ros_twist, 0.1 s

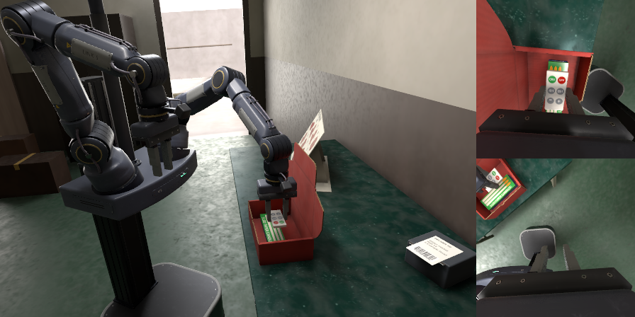R 379 -269 349, 0 0 -100, 0 -100 0, 30. L 584 -32 114, 0 0 -100, -86 -51 0, 39. Base. Camera 837 -777 622, -42 83 -37, 90 43 -6

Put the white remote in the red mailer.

right_twist: {linear: {x: 0.000, y: 0.000, z: 0.000}, angular: {x: 0.00, y: 0.00, z: 0.00}}
right_gripper: {position: 0.030}
left_twist: {linear: {x: -0.005, y: 0.010, z: -0.159}, angular: {x: 0.00, y: 0.00, z: 0.00}}
left_gripper: {position: 0.029}
cmd_vel: {linear: {x: 0.000, y: 0.000}, angular: {z: 0.00}}
